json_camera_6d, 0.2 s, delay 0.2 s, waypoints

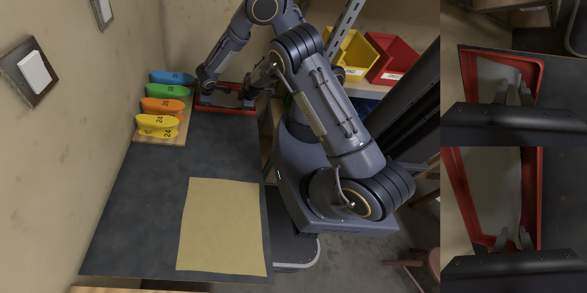R -64 -215 962, -7 19 98, -9 98 -19, 22. L 114 -196 972, -7 19 98, -8 98 -20, 22. Base. Camera 1414, 10 -62 -78
{"right": {"position": [-0.064, -0.215, 0.962], "rotation": [0.994, 0.099, 0.048, -0.088, 0.977, -0.194], "gripper": 0.022}, "left": {"position": [0.114, -0.196, 0.972], "rotation": [0.994, 0.095, 0.048, -0.084, 0.976, -0.199], "gripper": 0.022}, "base": [0.000, 0.000, 0.000]}

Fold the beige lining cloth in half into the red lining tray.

{"right": {"position": [-0.064, -0.215, 0.956], "rotation": [0.994, 0.091, 0.056, -0.078, 0.977, -0.201], "gripper": 0.022}, "left": {"position": [0.115, -0.197, 0.966], "rotation": [0.995, 0.089, 0.053, -0.076, 0.975, -0.207], "gripper": 0.022}, "base": [0.000, 0.000, 0.000]}
